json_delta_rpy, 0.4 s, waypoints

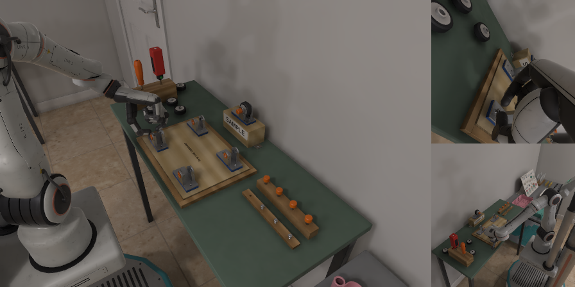R 428 224 39, 3 -45 -89, 100 -7 7, 4, tips 24 48 155, 26 83 157, 9 63 92, -15 60 81, -31 58 73. Base. Camera 185 -621 665, 39 68 -62, 85 -52 -3

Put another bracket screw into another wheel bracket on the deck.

{"arm": {"position": {"x": 4.0, "y": -12.6, "z": 43.5}, "rotation": {"roll": 0.0, "pitch": -0.1, "yaw": -3.7}, "grip": 0.08, "thumb": {"thumb_x": 0.5, "thumb_y": -4.7, "thumb_z": 0.0}, "index": {"index_x": -1.4, "index_y": 6.1, "index_z": 0.1}, "middle": {"middle_x": -0.6, "middle_y": 0.0, "middle_z": 8.3}, "ring": {"ring_x": 0.2, "ring_y": -1.8, "ring_z": 9.9}, "little": {"little_x": 0.9, "little_y": -1.9, "little_z": 7.0}}}
